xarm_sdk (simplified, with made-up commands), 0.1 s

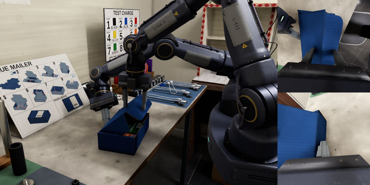R 573 34 48, -37 58 -73, 92 11 -38, 0. L 453 51 149, 1 0 -100, -100 1 -1, 60. Base. Camera 233 802 469, 25 -91 -33, -96 -27 1
right.set_servo_cartesian([572.6, 34.4, 48.2, -152.5, -34.8, 80.4])
right.set_gripper_position(0)
left.set_servo_cartesian([452.7, 50.7, 148.9, -179.3, 0.1, -90.3])
left.set_gripper_position(461)
base.move(0.0, 0.0, 0.0)

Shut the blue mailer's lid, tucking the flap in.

right.set_servo_cartesian([572.7, 34.8, 47.8, -152.4, -34.8, 80.4])
left.set_servo_cartesian([460.6, 51.2, 139.3, -177.4, 0.2, -90.6])
left.set_gripper_position(459)
base.move(0.0, -0.1, 0.0)
